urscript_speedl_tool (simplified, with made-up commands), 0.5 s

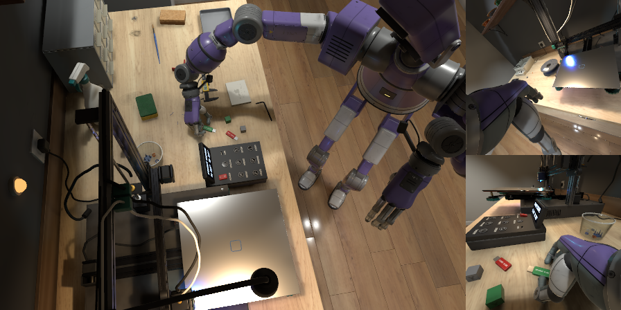R -75 1176 684, 49 86 -18, -35 0 -93, 16, tips 17 25 107, 17 69 107, 6 43 74, -10 40 66. L 385 845 288, 0 100 0, 58 0 81, 96, tips 15 12 123, 21 -106 124, 4 -106 125, -13 -107 122. Camera 1179, 2 90 44, 100 -2 0

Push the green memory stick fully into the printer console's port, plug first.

right: speedl(in_tool([-0.004, 0.001, 0.010, -0.01, 0.00, 0.01]), a=5)
right: rq_move(235)
right: set_thumb([0.002, 0.008, -0.002])
right: set_index([0.002, -0.020, 0.000])
right: set_middle([0.000, 0.000, 0.000])
right: set_ring([0.000, 0.000, 0.000])
left: speedl(in_tool([0.000, 0.000, 0.000, 0.00, 0.00, 0.00]), a=5)
left: rq_move(0)
left: set_thumb([0.000, 0.000, 0.000])
left: set_index([0.000, 0.000, 0.000])
left: set_middle([0.000, 0.000, 0.000])
left: set_ring([0.000, 0.000, 0.000])
